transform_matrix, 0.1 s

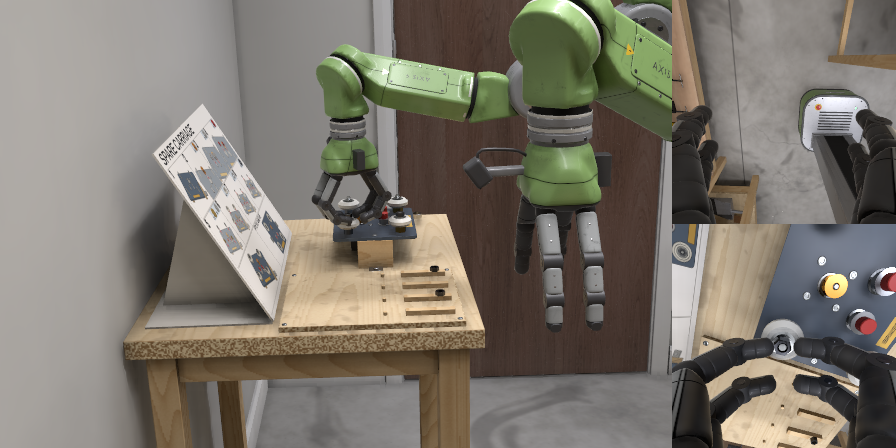R 586 -231 900, 0 0 -100, -93 -37 0, 15, tips 19 -15 131, 18 16 131, -18 15 130, -18 -15 130. L 385 364 1009, 0 0 -100, 0 -100 0, 126, tips 18 74 147, 18 -74 147, -18 -74 147, -18 74 147. Base. Camera 584 1164 1336, 2 -95 -30, -100 -1 -5
right matrix: 0.366 -0.931 -0.001 0.586 -0.931 -0.366 0.000 -0.231 0.000 0.001 -1.000 0.900; gripper: 0.015; thumb: 0.019 -0.015 0.131; index: 0.018 0.016 0.131; middle: -0.018 0.015 0.130; ring: -0.018 -0.015 0.130
left matrix: 1.000 -0.001 -0.001 0.385 -0.001 -1.000 0.001 0.364 -0.001 -0.001 -1.000 1.009; gripper: 0.126; thumb: 0.018 0.074 0.147; index: 0.018 -0.074 0.147; middle: -0.018 -0.074 0.147; ring: -0.018 0.074 0.147
base: 0.000 0.000 0.000

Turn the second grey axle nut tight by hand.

right matrix: 0.266 -0.964 -0.002 0.588 -0.964 -0.266 -0.001 -0.231 0.000 0.002 -1.000 0.901; gripper: 0.008; thumb: 0.019 -0.014 0.131; index: 0.018 0.011 0.131; middle: -0.018 0.011 0.130; ring: -0.018 -0.010 0.130
left matrix: 1.000 -0.001 0.000 0.385 -0.001 -1.000 0.001 0.364 0.000 -0.001 -1.000 1.009
